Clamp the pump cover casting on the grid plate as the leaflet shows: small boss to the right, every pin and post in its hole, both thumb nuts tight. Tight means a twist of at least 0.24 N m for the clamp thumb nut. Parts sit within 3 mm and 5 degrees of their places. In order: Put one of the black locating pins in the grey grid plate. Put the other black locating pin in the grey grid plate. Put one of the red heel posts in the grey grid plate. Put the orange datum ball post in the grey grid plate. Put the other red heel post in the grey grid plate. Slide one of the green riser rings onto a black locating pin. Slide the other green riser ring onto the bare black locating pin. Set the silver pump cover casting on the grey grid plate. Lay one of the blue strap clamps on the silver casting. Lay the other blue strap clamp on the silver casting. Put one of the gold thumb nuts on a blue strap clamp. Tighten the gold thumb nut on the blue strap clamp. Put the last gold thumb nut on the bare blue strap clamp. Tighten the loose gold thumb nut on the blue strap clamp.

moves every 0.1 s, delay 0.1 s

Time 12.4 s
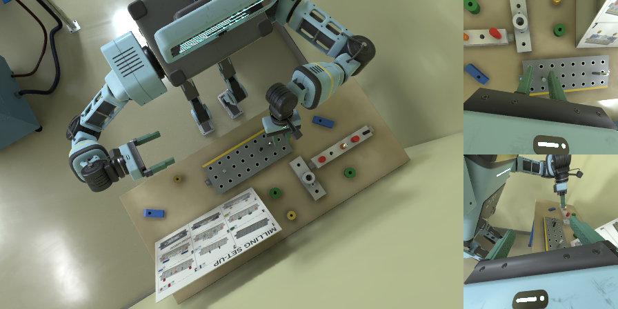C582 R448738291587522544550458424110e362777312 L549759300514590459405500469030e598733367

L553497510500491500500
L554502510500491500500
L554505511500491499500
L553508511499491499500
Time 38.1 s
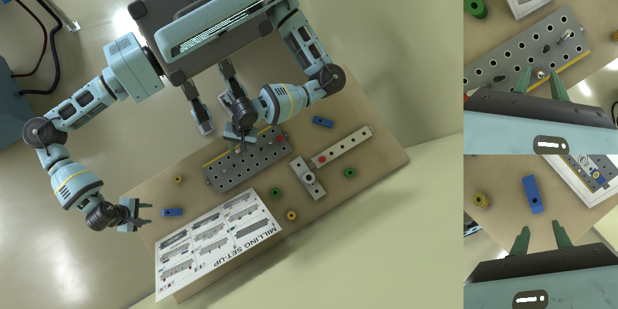C582 R420790237541591498496500400045e354733301 L507780294493590457402501519038e579748349

L553490497500488500500
L555495497499488500500e529494525
L554497497499488500500
L554498497499487500500
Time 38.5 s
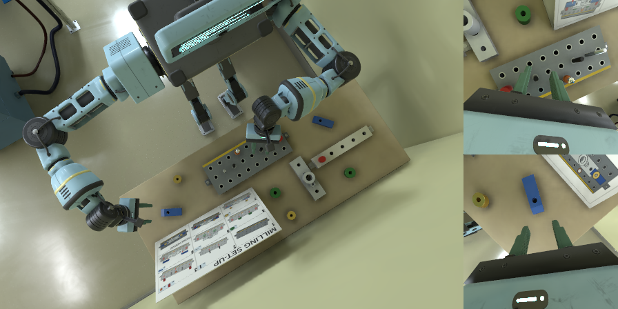C582 R420790237541591498496500400045e354733301 L530777292500589455400501501038e591746360

L555499497499487500500
L555500497500488500500
L555501497500488500500
L554502497499488500500
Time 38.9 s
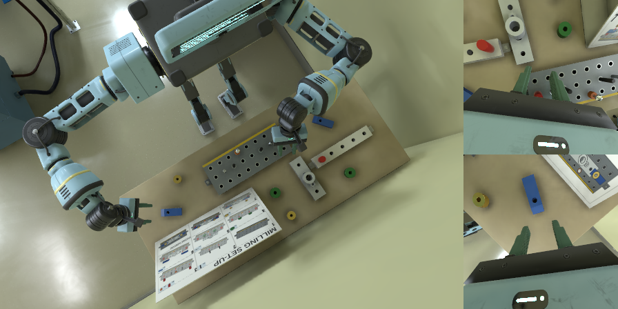C582 R420790237541591498496500400045e354733301 L554777291508589456402500482038e600746371

L554503497499488499500
L553503497500488499500
L545504497500490500500
L534505498499492500500e506498512
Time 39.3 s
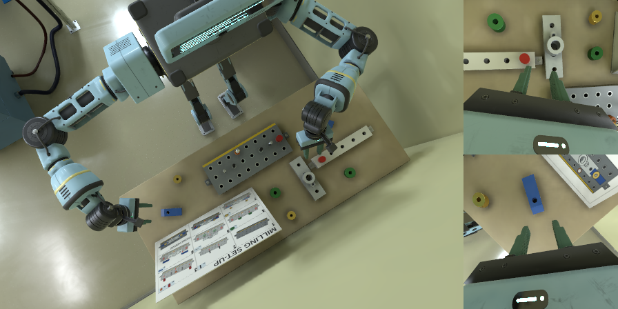C582 R420790237541591498496500400045e354733301 L578779290516589457406500465038e604746379

L521505499499495499500
L511504500
L504503500500499500500
hold
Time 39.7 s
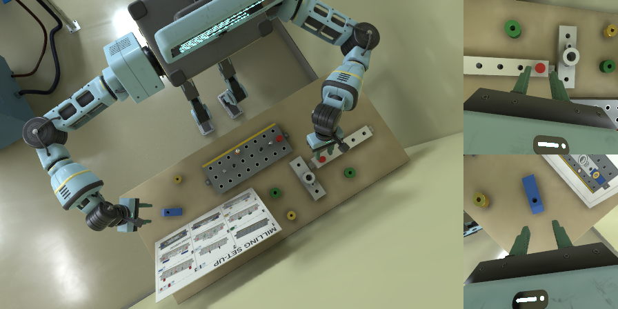C582 R420790237541591498496500400045e354733301 L582780290518588457408500461038e605746382

hold
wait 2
L501508497
L502517494
L502524493
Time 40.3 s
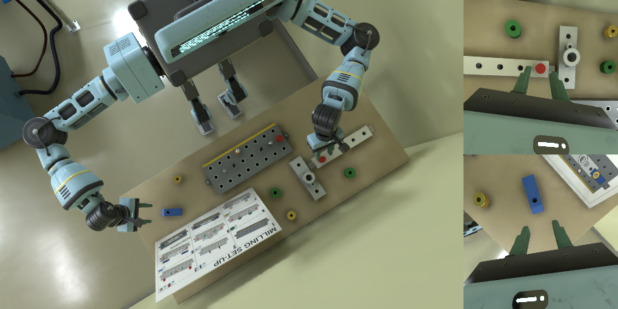C582 R420790237541591498496500400045e354733301 L582783289518589457408500461038e605748381

L503524492
L502518495
L501509497
L500504499
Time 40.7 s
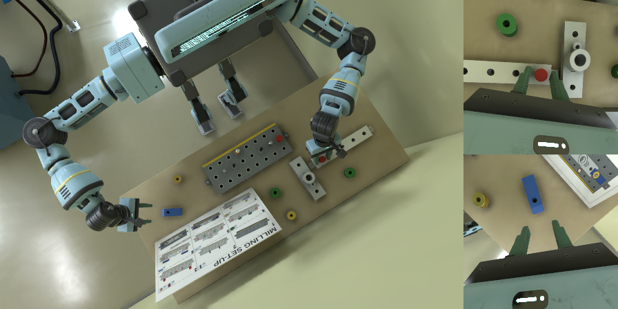C582 R420790237541591498496500400045e354733301 L583791286518588457408500461038e603751380

hold
hold
hold
L500499500500500500462
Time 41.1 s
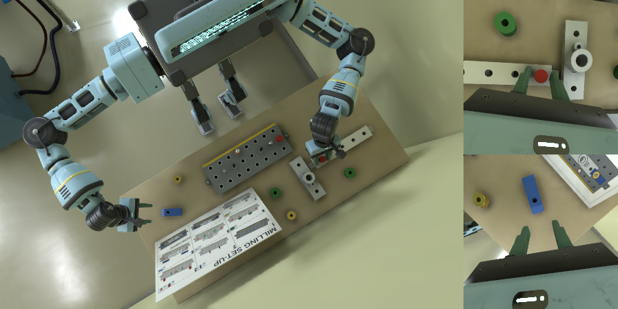C582 R420790237541591498496500400045e354733301 L583792286518588457408500461038e603751380

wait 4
L500500500
hold
hold
L500488500
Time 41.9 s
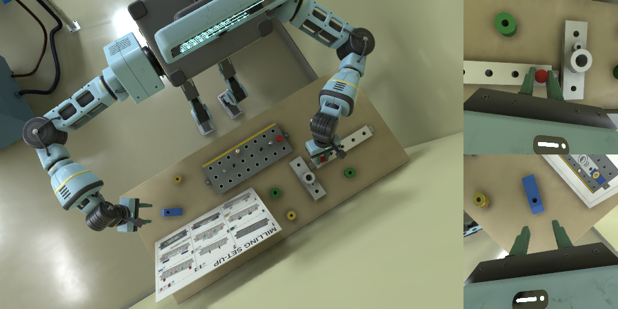C582 R420790237541591498496500400045e354733301 L583792286518588457408500461022e603751380

L499475499
L492467495500503500500
L483466490500507500500
L473467484500511500500
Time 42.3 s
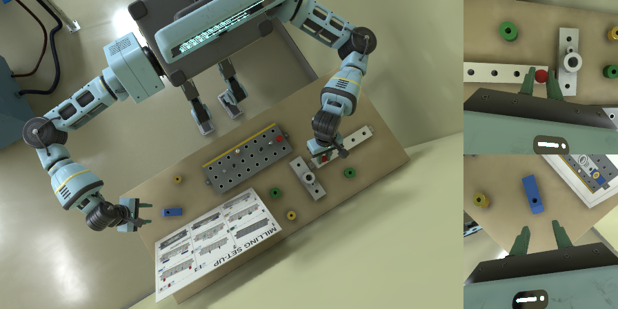C582 R420790237541591498496500400045e354733301 L581781285517588457407500464022e603746377

L463471480500514500500
L457476479500516500500
L454479480500517500500e482486472
L452483482500517500500
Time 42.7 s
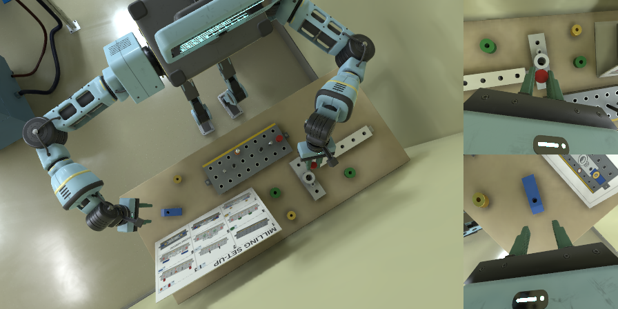C582 R420790237541591498496500400045e354733301 L565769276507589454401500485022e596740365

L450485484500517500500
L448488486500517500500
L448490488499517500500
L447493491499517500500
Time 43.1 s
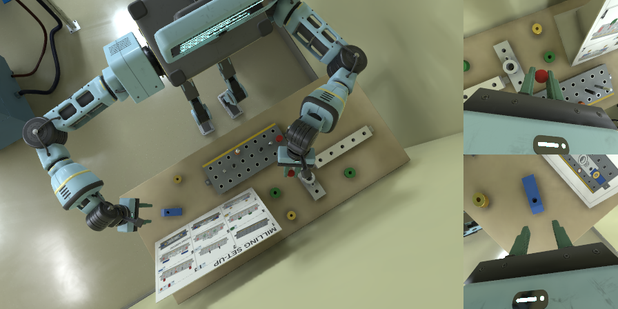C582 R420790237541591498496500400045e354733301 L540763269494589454401501514022e586737354

L447495494500517500500
L446498496500517500500
L446501498500516500500
L446505500500515500500
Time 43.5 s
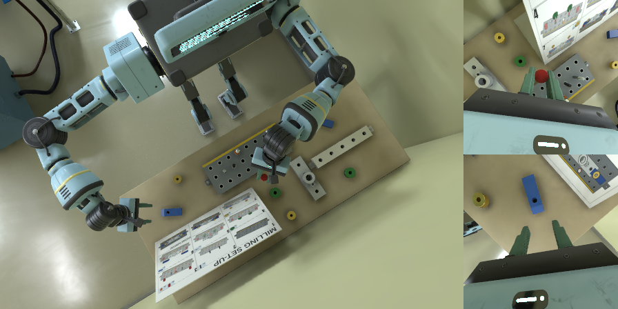C582 R420790237541591498496500400045e354733301 L519762267484589457407501536022e575736345

L447508502500515500500
L449514504500515500500
L451519504500514501500
L456527505500512501500
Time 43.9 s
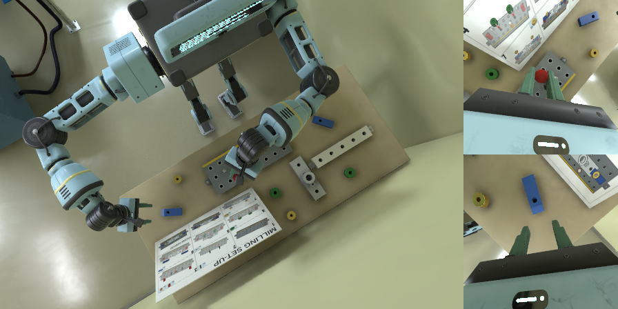C582 R420790237541591498496500400045e354733301 L497766268475589461417501556022e563739339

L463533505500510500500
L476534504500507500500
L487530503
L495520501499501500500
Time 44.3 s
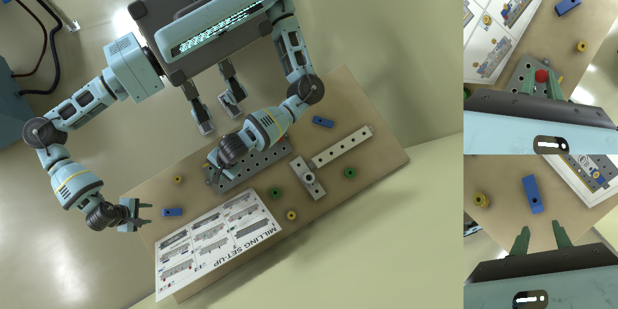C582 R420790237541591498496500400045e354733301 L483780269470589465425500566022e557746337

L499511501
L500505500
hold
hold
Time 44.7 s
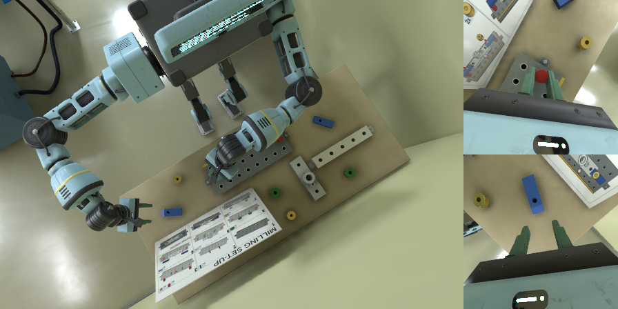C582 R420790237541591498496500400045e354733301 L482785270470589465425501566022e557748338

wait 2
L501503501
L501507501501500500500
L501509501
L500509500
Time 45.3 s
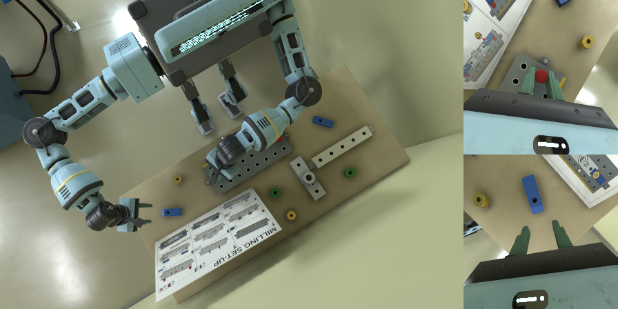C582 R420790237541591498496500400045e354733301 L482787270470589466425501566022e557749338

L500509500
L500509500
L500506500
L500504500
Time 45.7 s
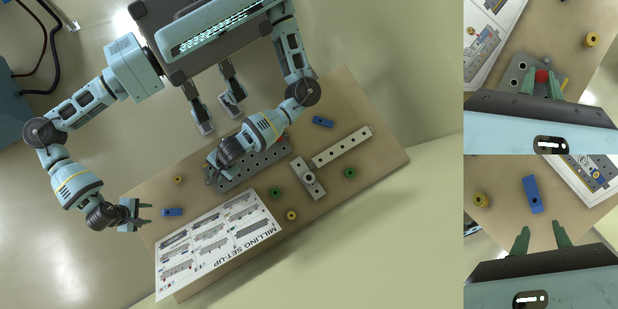C582 R420790237541591498496500400045e354733301 L482791270470589466425500566022e557751338

hold
hold
L500500500500500500512
hold
